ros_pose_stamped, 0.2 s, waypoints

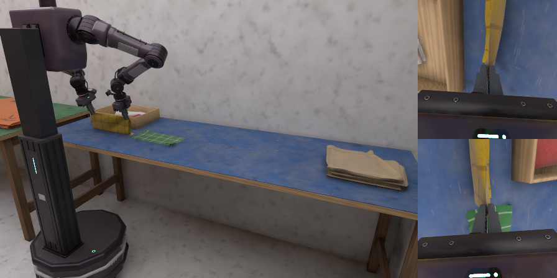R 320 -156 116, 31 8 -95, 95 1 31, 2. L 317 104 116, 32 -6 -95, -95 -1 -32, 2. Base. Camera -945 -1266 576, 85 39 -35, 41 -91 0
right_pose: {position: {x: 0.3197, y: -0.1557, z: 0.1157}, orientation: {x: 0.689, y: 0.706, z: 0.138, w: 0.085}}
right_gripper: {position: 0.0023}
left_pose: {position: {x: 0.3167, y: 0.1037, z: 0.1163}, orientation: {x: -0.697, y: 0.699, z: -0.134, w: 0.092}}
left_gripper: {position: 0.0022}
base: {forward: 0.0000, left: 0.0000, turn_left: 0.000}

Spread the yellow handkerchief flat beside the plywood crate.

right_pose: {position: {x: 0.3079, y: -0.1553, z: 0.1063}, orientation: {x: 0.685, y: 0.704, z: 0.157, w: 0.105}}
right_gripper: {position: 0.0050}
left_pose: {position: {x: 0.3043, y: 0.1031, z: 0.1069}, orientation: {x: -0.693, y: 0.696, z: -0.154, w: 0.112}}
left_gripper: {position: 0.0051}
base: {forward: 0.0000, left: -0.0001, turn_left: 0.000}
